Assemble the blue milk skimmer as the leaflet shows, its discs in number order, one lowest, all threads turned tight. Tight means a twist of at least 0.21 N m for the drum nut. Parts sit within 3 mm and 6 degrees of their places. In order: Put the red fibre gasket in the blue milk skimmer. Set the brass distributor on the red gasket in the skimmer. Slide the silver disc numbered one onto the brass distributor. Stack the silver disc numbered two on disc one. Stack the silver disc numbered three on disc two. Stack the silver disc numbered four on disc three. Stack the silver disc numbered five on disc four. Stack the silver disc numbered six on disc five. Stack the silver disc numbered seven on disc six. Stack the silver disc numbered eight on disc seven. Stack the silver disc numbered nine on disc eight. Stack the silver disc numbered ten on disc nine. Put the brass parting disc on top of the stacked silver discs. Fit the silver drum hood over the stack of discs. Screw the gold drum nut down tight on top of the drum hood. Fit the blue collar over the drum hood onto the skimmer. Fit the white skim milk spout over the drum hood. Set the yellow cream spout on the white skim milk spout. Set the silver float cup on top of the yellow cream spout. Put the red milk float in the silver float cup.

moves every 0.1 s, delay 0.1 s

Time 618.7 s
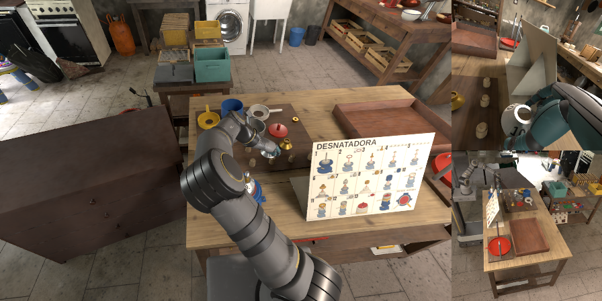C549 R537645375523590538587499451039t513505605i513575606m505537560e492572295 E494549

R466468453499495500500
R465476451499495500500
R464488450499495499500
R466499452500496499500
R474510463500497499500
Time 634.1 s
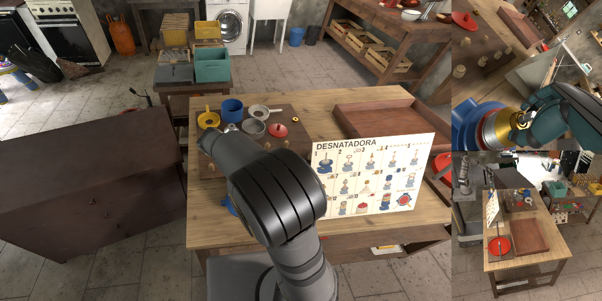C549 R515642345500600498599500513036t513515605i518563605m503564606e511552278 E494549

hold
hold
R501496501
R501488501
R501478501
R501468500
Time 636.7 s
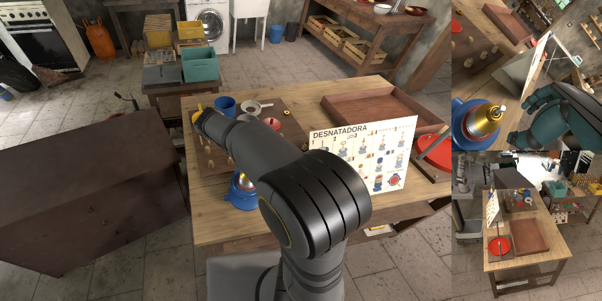C549 R515627345500600498599500513040t513513605i518565605m503566605e518549275 E494549

B467561439
B468561440
B470558443
B472553447
B475546454
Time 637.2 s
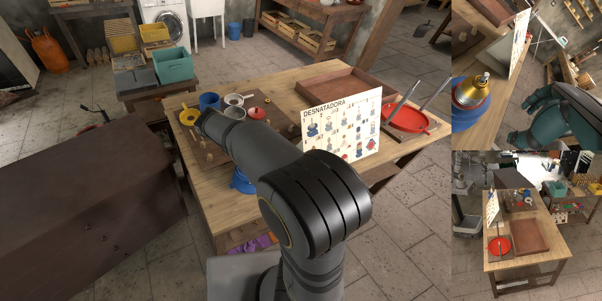C549 R515627346500600498599500513040t513513605i518565605m503566605e519549275 E494549

B480537463
B486527474
B492515485
B497507493
R502500501 B499507492
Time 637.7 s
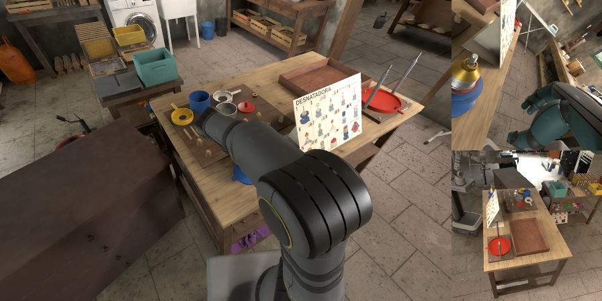C549 R515627346501600498599500513040t513513605i518565605m503566605e520549275 E494549

B500515485
B501525475
B502535467
B502543458
B503550451
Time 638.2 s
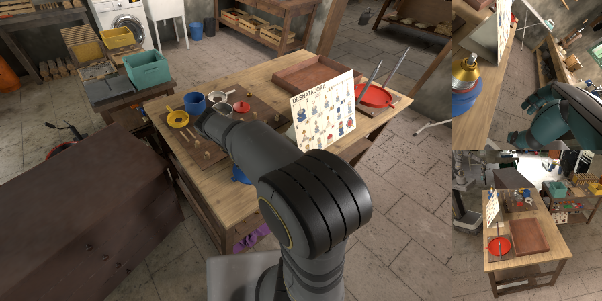C549 R515627345500600498599500513040t513513605i518565605m503566605e518549275 E494549

B504556444
B505562438
B505567433
B505571430
B506574428
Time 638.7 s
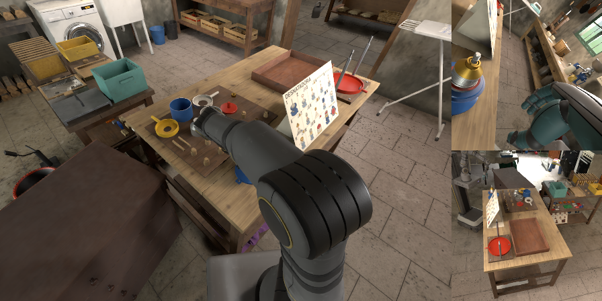C549 R515627345500600498599500513040t513513605i518565605m503566605e519549275 E494549

B506575426
B506575426
B506574427
B506572429
B505568432
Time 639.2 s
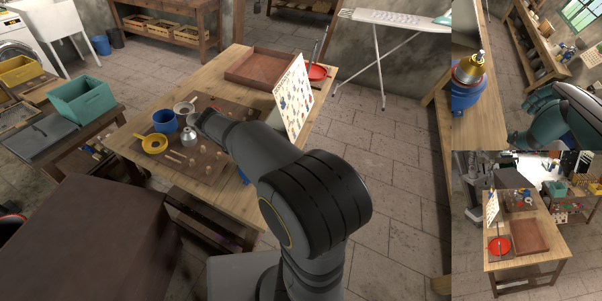C549 R515627345500600498599500513040t513513605i518565605m503566605e519549275 E494549

B504563437
B504558443
B503552449
B503544456
B502536464
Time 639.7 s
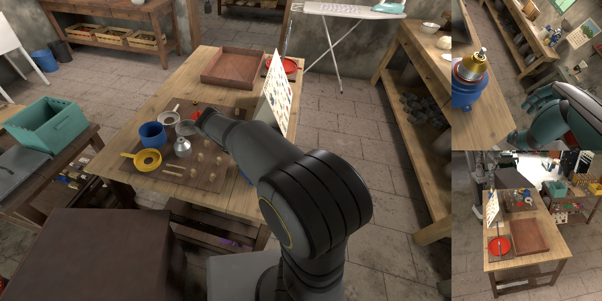C549 R515627345500600498599500513040t513513605i518565605m503566605e519549275 E494549

B501527473
B500518482
B500508492
hold
hold
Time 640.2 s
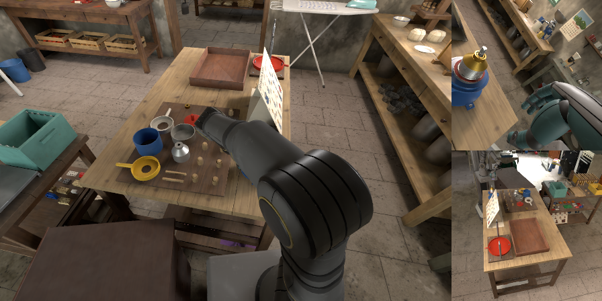C549 R515627345501600498599500513040t513513605i518565605m503566605e520549275 E494549

hold
hold
R494502506500496500500t500496500i500505500m500504500
R486504513500491500500t500495500m500505500
R476507521500485500500
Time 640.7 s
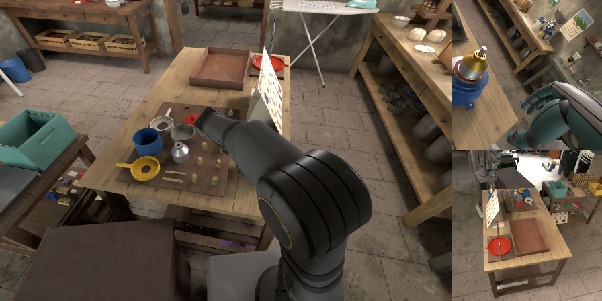C549 R514627346500600498599500513042t513512605i518566605m503567605e519549275 E494549

R468509527500480500500
R463511531500477500500
R461512533501476501500
R460512533501475501500
R460512533501475501500
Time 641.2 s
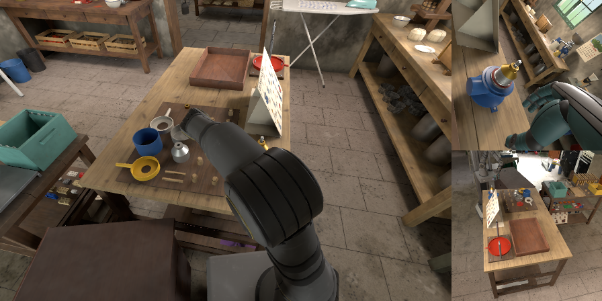C549 R502631356501600498592499539050t513508605i518570605m503571605e509553279 E494549

R460511533500475501500
R460511533500475501500
R460511533501475501500
R460512533501475501500
R460512533501475501500
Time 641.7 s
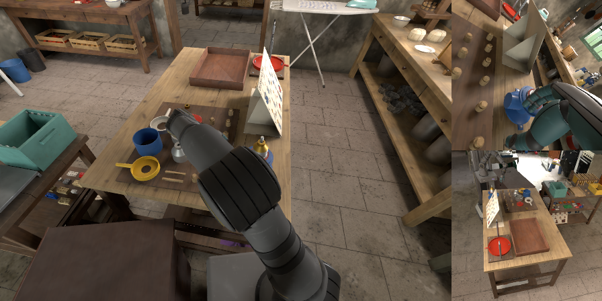C549 R486635369501600498574500568050t513508605i518570605m503571605e501559285 E494549

R461511533501475501500
R461511533501475501500
R461511533501475501500
R460511533501476501500
R461511533500476501500
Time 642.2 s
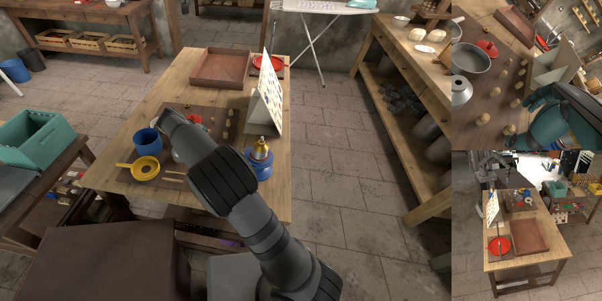C549 R469640382501600499546500589050t513508605i518570605m503571605e496567294 E494549

R461511533500475501500
R461513533500475501500
R463520532501476501500
R467528528501479502500
R477533521501485502500
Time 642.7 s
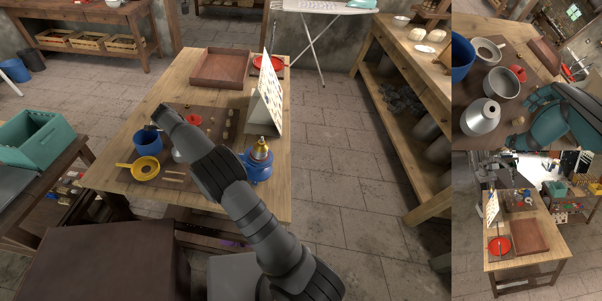C549 R453646395501600499514501599050t513508605i518570605m503571605e494581306 E494549

R487532513
R495522506500496501500
hold
R500503500
hold
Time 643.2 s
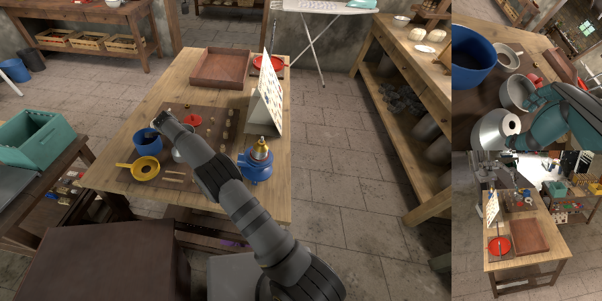C549 R447657401500600499500501600050t513508605i518570605m503571605e493593312 E494549

hold
hold
hold
R501498500
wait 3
R501506499
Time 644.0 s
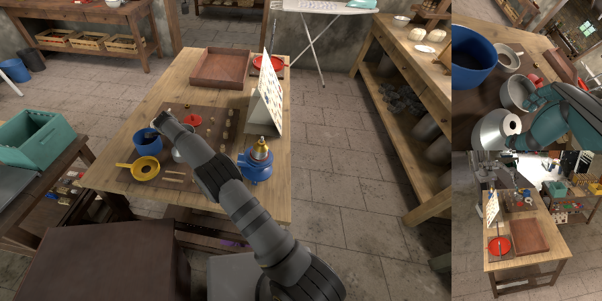C549 R447657401500600500500500600050t513508605i518570605m503571605e493593312 E494549

R500513497501500500500
R500518497
R500517497
R501511499
hold
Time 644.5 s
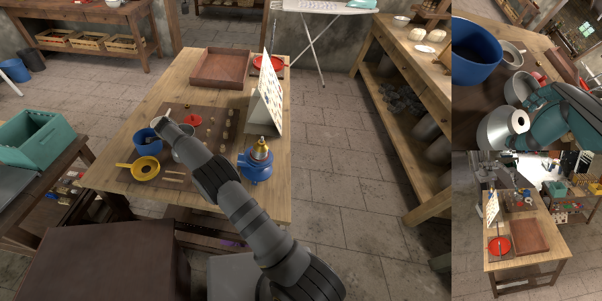C549 R446662400500600500500500600050t513508605i518570605m503571605e493594311 E494549

hold
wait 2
Rt500507500i500494500m500495500
Rt500512500i500489500m500489500
Rt500513500i500488500m500488500
Rt500507500i500495500
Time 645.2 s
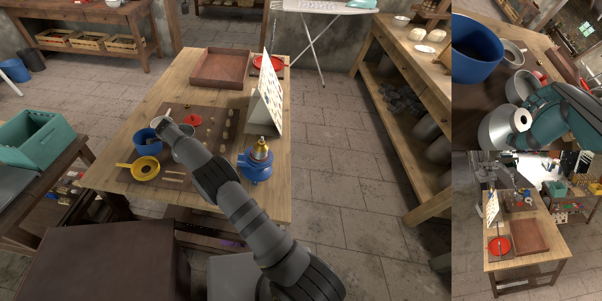C549 R446663400500600500500500600040t513513605i518565605m503566605e492595311 E494549

Rt500504499i499497499m500501500
Rt501512497i499493498m500500499
Rt502519494i499488496m500497498
Rt502518495i500488497m500495498
R501497500t502519495i500485497m500493499
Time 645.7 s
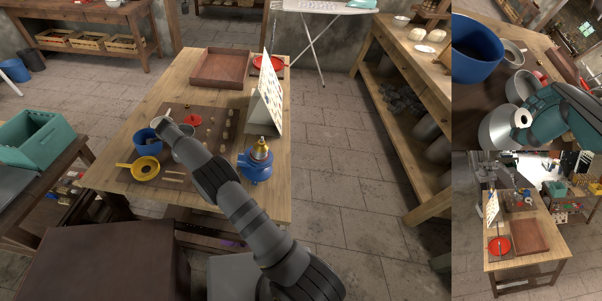C549 R446663400500600500500500600029t513520604i518561605m503562605e492595311 E494549

R501494500m501493499
R501486500
R502475500m501493498
R506463499
R514453498
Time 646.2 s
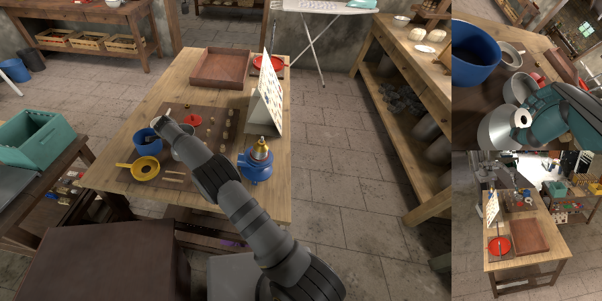C549 R447658400500600501500499600029t513519604i519560605m503561605e493593311 E494549

R527450495
R542452492
R554456490
R561460489
R563462489
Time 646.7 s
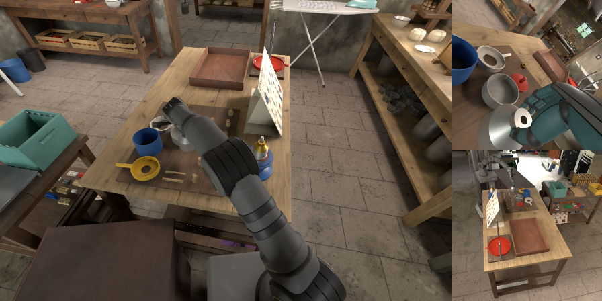C549 R460640397500600501500499600029t513519604i519560605m503561605e499575306 E494549

R564463488
R564463488
R564463488
R563463489
R564464489
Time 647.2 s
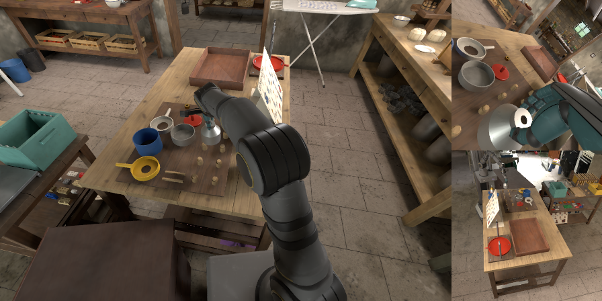C549 R485625393500600501500499600029t513519604i519560605m503561605e514559296 E494549

R564466489
R566469489
R568476488
R570484488
R566496488
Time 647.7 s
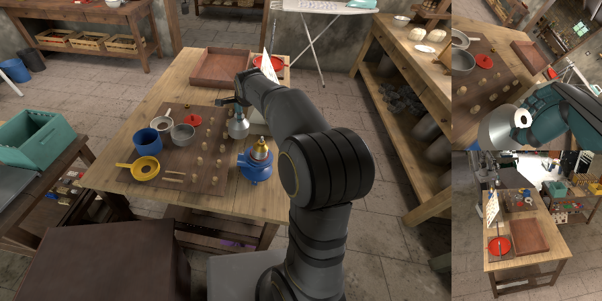C549 R511613388500600501500499600029t513519604i519560605m503561605e526551287 E494549

R558509490
R543520493
R527527496
R513525498
hold
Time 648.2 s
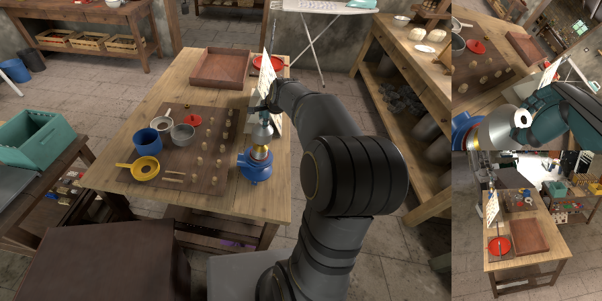C549 R531618385500600501500499600029t513519604i519560605m503561605e532549283 E494549

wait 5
R500500501
hold
hold
R500500500
hold
hold
hold
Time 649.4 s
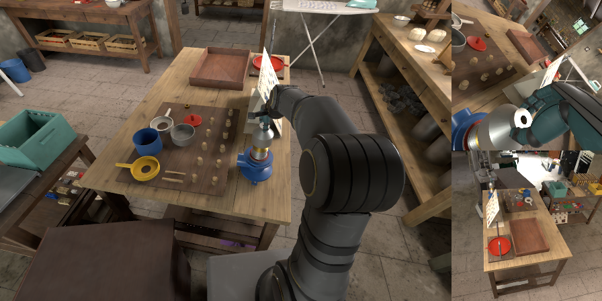C549 R531622384500600500500500600029t513519604i519560605m503561605e532549284 E494549

R500508500
R500518500
R500528500
R500531501
R500527501
R500521500
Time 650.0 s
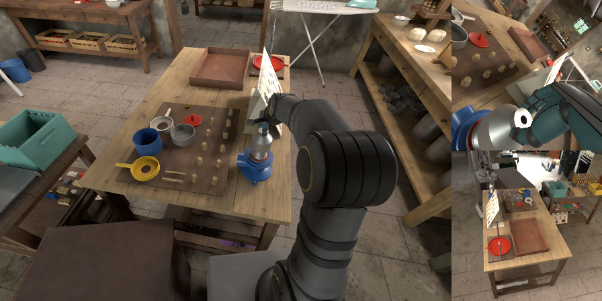C549 R531629385500600500500500600029t513519604i519560605m503561605e532550287 E494549

R500517500
R500515500
R501516500
R501514500
R501510500
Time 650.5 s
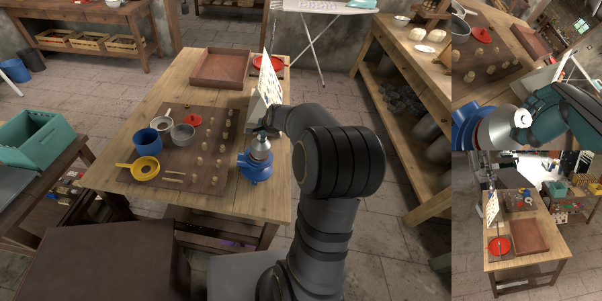C549 R531637385500600500500500600029t513519604i519560605m503561605e532552290 E494549

hold
hold
R500500500
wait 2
Rt501510498i499493498m500497499
Rt500501500i500500501m500500501
Rt500499500i500501500m500501500
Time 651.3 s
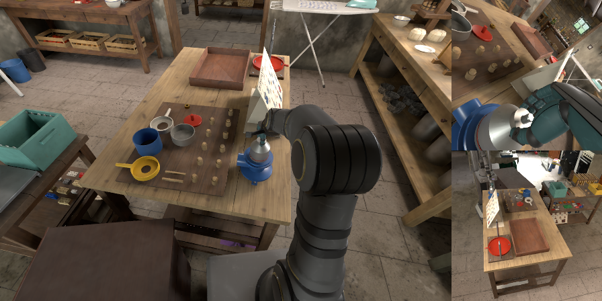C549 R531640385500600501500499600029t513519604i519560605m503561605e532552291 E494549

Rt500499500i500502500m500502500
Rt500498499i500502499m500502499
Rt500498500i500503500m500503500
Rt500493500i500507500m500507500
Ri499506500m500505500
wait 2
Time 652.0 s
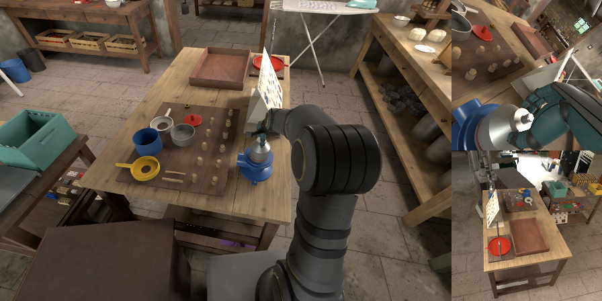C549 R531640385500600500500500600043t513512604i519568606m503568605e532552291 E494549

R501495501
R501485501
R500472503
R500460506
R501452513
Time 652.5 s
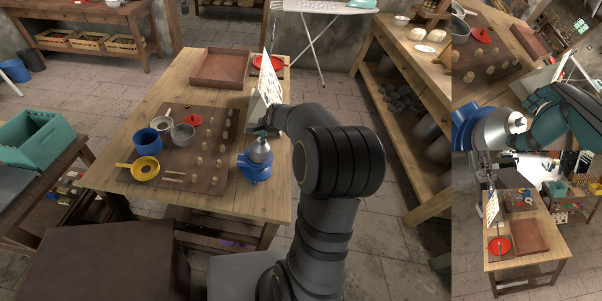C549 R531634385500600500500500600046t512510604i518569605m503569605e532552290 E494549

R501447520
R500446527
R500448531
R501454530
R501463525
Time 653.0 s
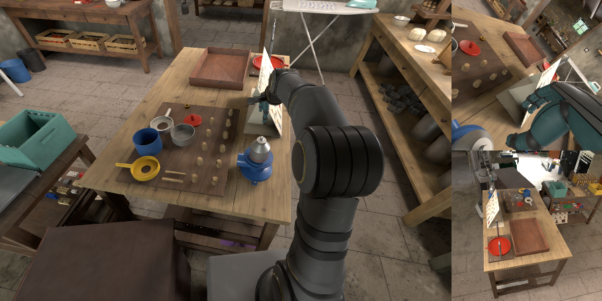C549 R531614394500600500500500600046t512510604i518569605m503569605e532552290 E494549

R501475517
R500486510
hold
hold
hold
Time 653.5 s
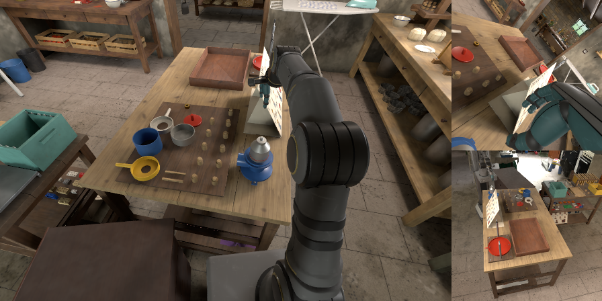C549 R531605400500600500500500600046t512510604i518569605m503569605e531554295 E494549

R501500500
hold
hold
R501500500
hold
R501500500
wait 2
B500498502
B501492507
B501484516
B502474525
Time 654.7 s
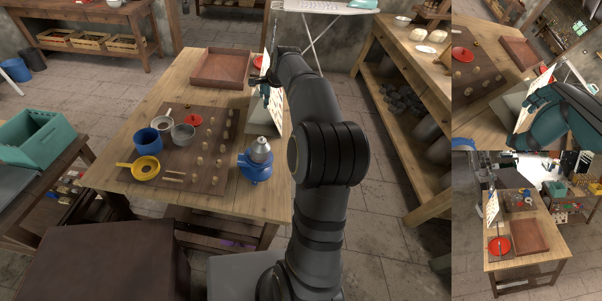C549 R531605400500600500500500600046t512510604i518569605m503569605e532554295 E494549

B503465534
B504457542
B505450550
B506443556
B506438561
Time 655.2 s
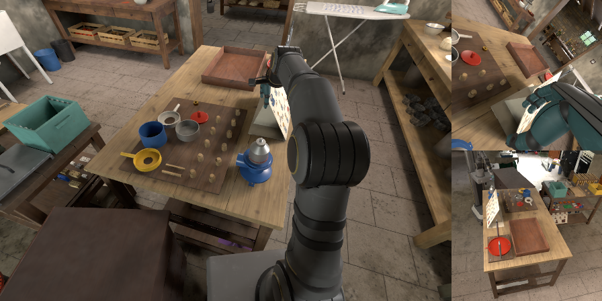C549 R531605400500600500500500600046t512510604i518569605m503569605e532554295 E494549

B507433566
B508429570
B509427573
B509426574
B509425574
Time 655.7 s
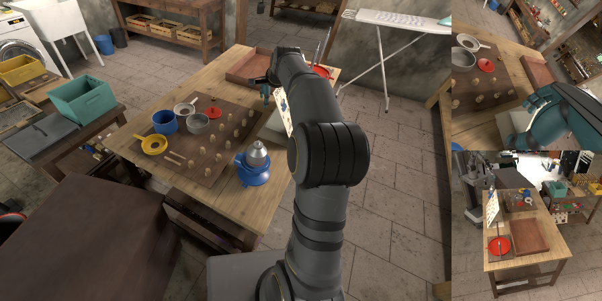C549 R531605400500600500500500600046t512510604i518569605m503569605e531554295 E494549

B509426572
B509429570
B508432567
B507437563
B506442557
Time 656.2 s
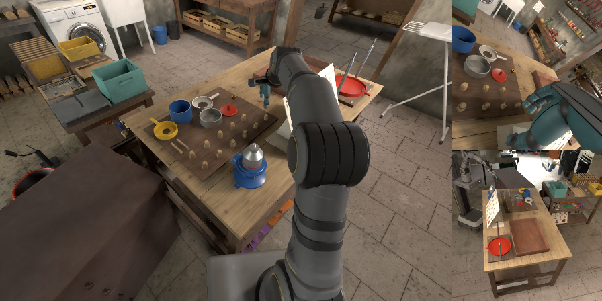C549 R531605400500600500500500600046t512510604i518569605m503569605e531554295 E494549

B505449551
B504456544
B503464536
B502472527
B501481518
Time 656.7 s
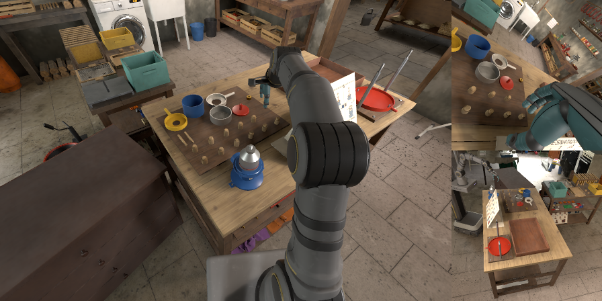C549 R531606400500600500500500600046t512510604i518569605m503569605e531554295 E494549

B501490509
B500495504
B499494503
B499489504
B499482506
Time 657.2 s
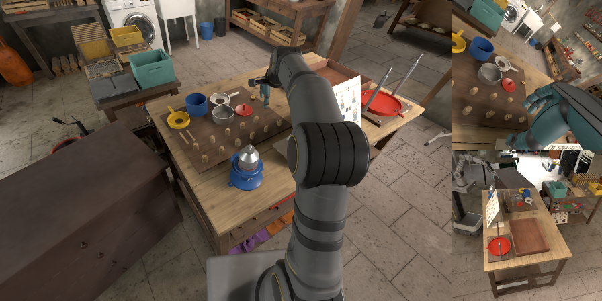C549 R531605400500600500500500600046t512510604i518569605m503569605e532554295 E494549

B498476509
B497470512
B497464515
B497459517
B497454518
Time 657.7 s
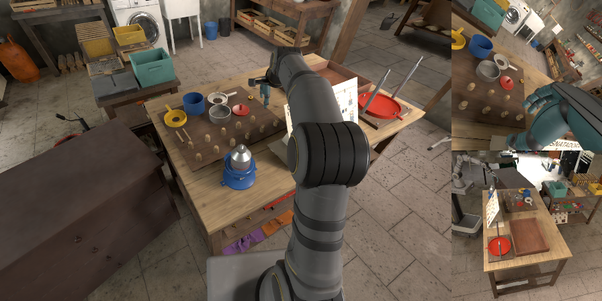C549 R531605400500600500500500600046t512510604i518569605m503569605e532554295 E494549

B497449520
B496444522
B496440524
B496436526
B496433527
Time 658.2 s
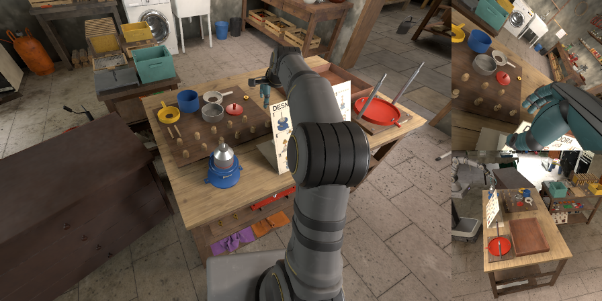C549 R531605400500600500500500600046t512510604i518569605m503569605e532554295 E494549

B495430528
B495427529
B495424530
B496423530
B495422531
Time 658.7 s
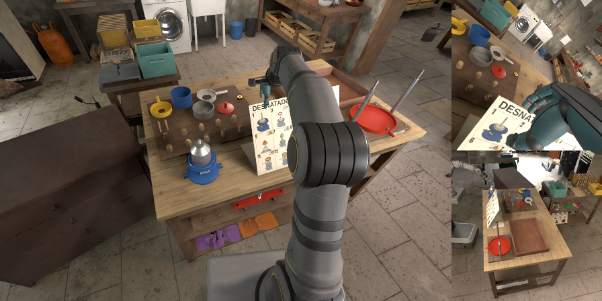C549 R531605400500600500500500600046t512510604i518569605m503569605e532554295 E494549

B495421532
B495420532
B496421531
B496422531
B495423531
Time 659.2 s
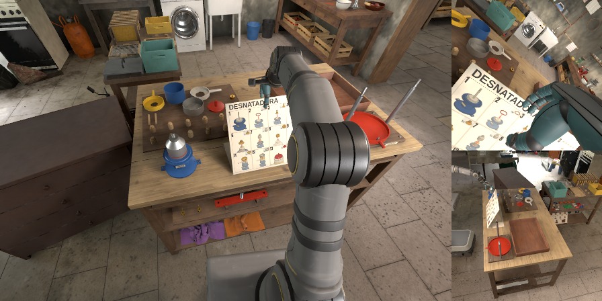C549 R531605400500600500500500600046t512510604i518569605m503569605e531554295 E494549

B495424531
B495426529
B496429528
B496432527
B496435526
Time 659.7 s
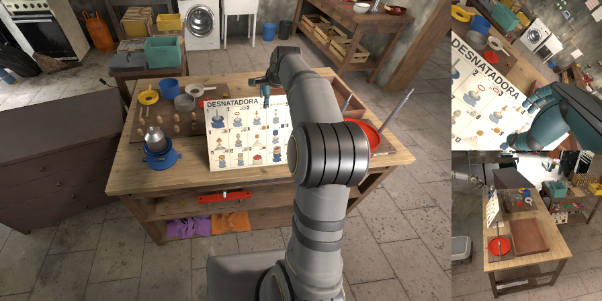C549 R531605400500600500500500600046t512510604i518569605m503569605e531554295 E494549

B496439524
B496443523
B496448521
B496452519
B497457517
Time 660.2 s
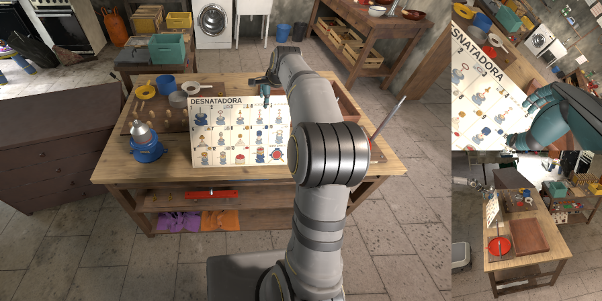C549 R531605400500600500500500600046t512510604i518569605m503569605e531554295 E494549

B498462515
B498469513
B498474510
B498480508
B499486506
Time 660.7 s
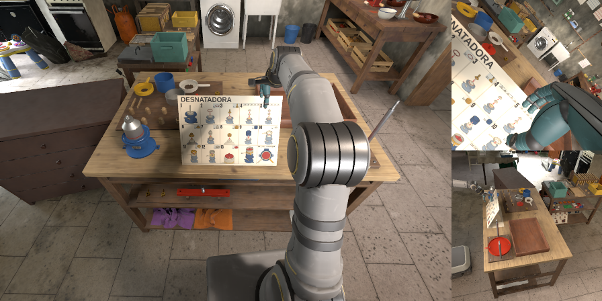C549 R531606400500600500500500600046t512510604i518569605m503569605e531554295 E494549

B499492503
B500496501
B499495502
B499491504
B498484506
